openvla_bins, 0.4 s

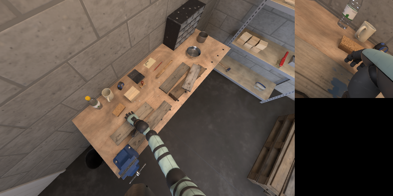R -128 205 917, -5 38 93, -72 -65 23, 96, tips 15 -22 118, 27 115 119, 5 116 120, -17 116 116, -42 111 96. Base. Camera 953, 0 -36 -93

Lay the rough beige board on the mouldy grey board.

128 129 132 128 128 128 255 128 131 130 128 126 130 128 125 130 128 125 130 129 125 130 128 128 128
